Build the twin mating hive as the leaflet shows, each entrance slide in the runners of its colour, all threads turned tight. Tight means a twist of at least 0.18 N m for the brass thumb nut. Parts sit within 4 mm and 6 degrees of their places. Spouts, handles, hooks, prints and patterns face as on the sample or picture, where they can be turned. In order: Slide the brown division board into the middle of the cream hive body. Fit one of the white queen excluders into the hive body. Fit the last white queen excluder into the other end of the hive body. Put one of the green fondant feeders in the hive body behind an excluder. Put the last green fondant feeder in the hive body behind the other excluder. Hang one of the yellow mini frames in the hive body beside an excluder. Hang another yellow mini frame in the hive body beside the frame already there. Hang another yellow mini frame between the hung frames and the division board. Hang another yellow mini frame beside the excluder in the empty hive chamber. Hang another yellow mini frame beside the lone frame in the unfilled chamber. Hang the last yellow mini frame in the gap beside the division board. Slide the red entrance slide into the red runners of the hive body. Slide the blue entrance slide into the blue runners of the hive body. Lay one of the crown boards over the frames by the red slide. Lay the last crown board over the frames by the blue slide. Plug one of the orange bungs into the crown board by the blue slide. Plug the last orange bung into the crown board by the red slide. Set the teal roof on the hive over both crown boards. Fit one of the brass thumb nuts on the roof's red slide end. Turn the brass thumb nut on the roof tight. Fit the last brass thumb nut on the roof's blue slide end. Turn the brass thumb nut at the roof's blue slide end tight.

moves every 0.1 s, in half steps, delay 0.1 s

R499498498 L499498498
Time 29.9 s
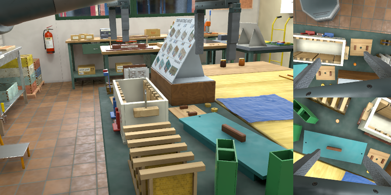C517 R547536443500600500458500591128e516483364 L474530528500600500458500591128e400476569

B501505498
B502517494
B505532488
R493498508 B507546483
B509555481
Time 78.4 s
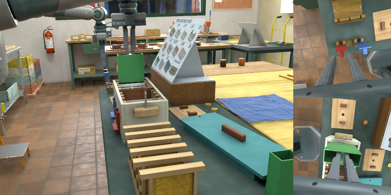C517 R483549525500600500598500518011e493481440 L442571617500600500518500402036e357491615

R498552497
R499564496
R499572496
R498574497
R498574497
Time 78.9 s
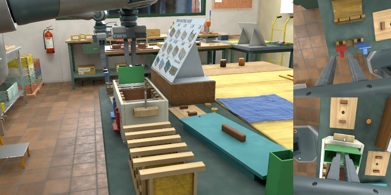C517 R484563525500600500598500518011e494490440 L442571617501600500518500402036e357491615

R496570498
R498558497
R498544497
R500530497
R499520496
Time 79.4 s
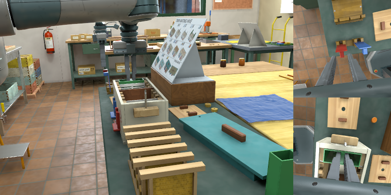C517 R483576525500600500598500518011e495497440 L442571617501600500518500402036e357491615

R500510497
hold
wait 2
R498498497
R498500497500500500515
hold
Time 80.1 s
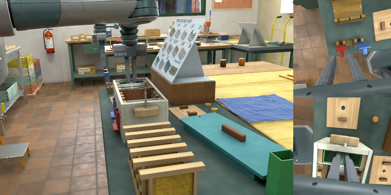C517 R484578525500600500598500518011e495498441 L442571617501600500518500402036e357491615

hold
hold
R498496497
R499484498
R499470498
R499444498
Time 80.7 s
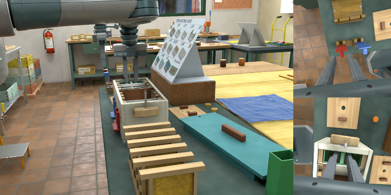C517 R483577525500600500598500518026e495498441 L442571617500600500518500402036e357491615

R501426492
R513414470
R531418445
R549438414
R560464396501500502510e531478405 L499496496
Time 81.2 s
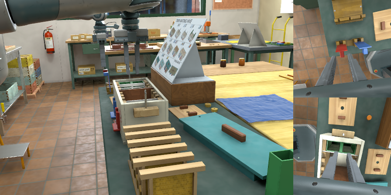C517 R488560518500600500598500518026e497488432 L442571617501600500518500402036e357491615

R564486385
R567498383
R567500383
R566502384497500500500
R566502384
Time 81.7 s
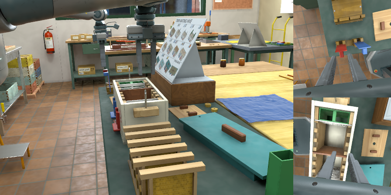C517 R501559496499600501598500518036e503487412 L442571616501600500518500402036e357491615

R566502384
R567502383
R567502383
R567502383e493502403
R567502383
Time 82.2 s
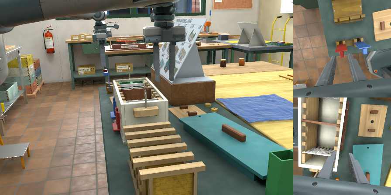C517 R516560471499600500598500518036e504489389 L442571616501600500518500402036e357491615

R569502384
R569502384
R569502384
R567502383
R567502383
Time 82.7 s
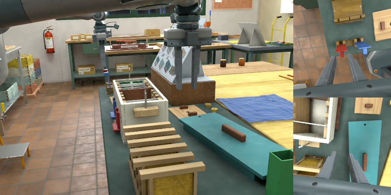C517 R531561447499600500598501518036e501490368 L442571616501600500518500402036e357491615

R567502383
R566504384e479506441
R566504384e480502450
R566502384
R569502384
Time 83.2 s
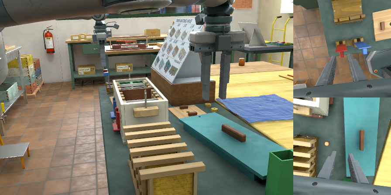C517 R547562419499600500598501518036e495492351 L442571616501600500518500402036e357491615

R567502383
R569504384
R566502384
R567502386
R566502384
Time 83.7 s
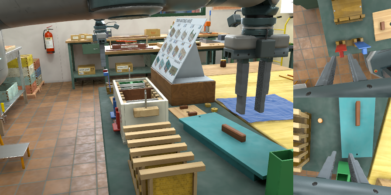C517 R561562397499600500598501518036e493494346 L442571616501600500518500402036e357491615

R565506387
R560518396
R552532412
R533540443
R516538471
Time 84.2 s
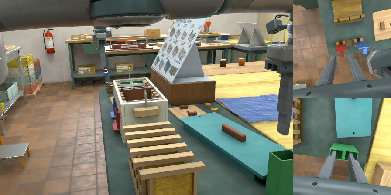C517 R574566375499600501598501518036e493496347 L442571616501600500518500402036e357491615

R504524492
R499510498
hold
hold
hold
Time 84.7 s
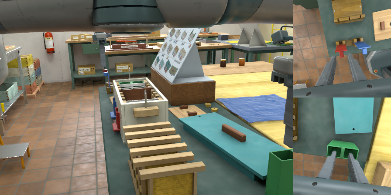C517 R575571373500600500598501518036e494499347 L442571616500600500518500402036e357491615

hold
hold
hold
R496498501
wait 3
R498508501500498497500
R500518503
R501534502
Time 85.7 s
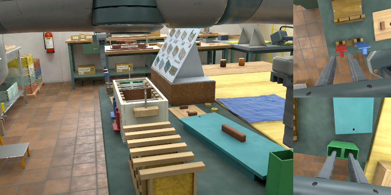C517 R575571373500600500598500518036e493500347 L442571616500600500518500402036e357491615

R500544500500498500500
R500544500
R498534501e504510512
R497518500
hold
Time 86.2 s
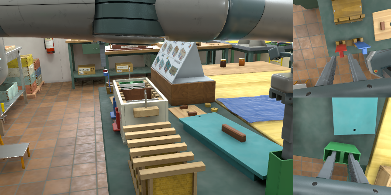C517 R575579373500600500598500519036e494503348 L442571616500600500518500402036e357491615

hold
hold
R499498498502500499472
hold
hold
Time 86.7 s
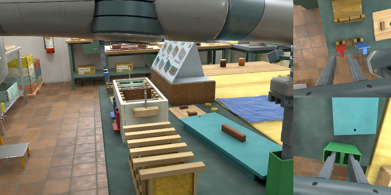C517 R575580373500600500598500519031e494503348 L442571616500600500518500402036e357491615

R497498500500500500500
R497492500
R497478500500500500496
R494452505
R486422511
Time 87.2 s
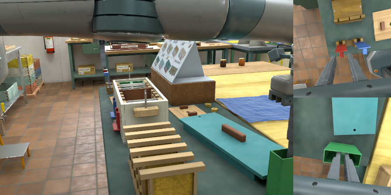C517 R575579373501600500598499519011e494502348 L442571616500600500518500402036e357491615

R469406528
R449404548
R430416570
R418428584
R412438590
